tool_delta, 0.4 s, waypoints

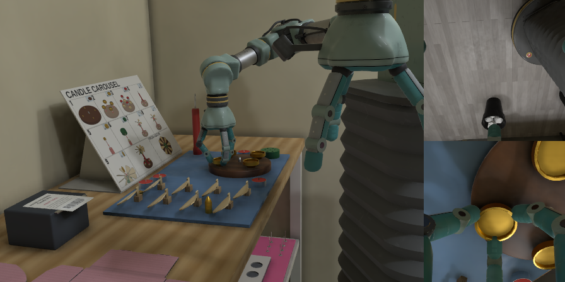R 8 340 1239, 0 100 0, 98 0 -20, 37, tips 0 -25 145, 23 15 146, -23 14 145. L 167 134 522, 0 100 0, -15 0 99, 142, tips 0 82 147, 71 -41 147, -71 -41 147. Base. Camera 389, -1 23 97, 100 4 0

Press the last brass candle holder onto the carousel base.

R500500498500500500499t500499500i501501500m499501500 L499500500 B500500500
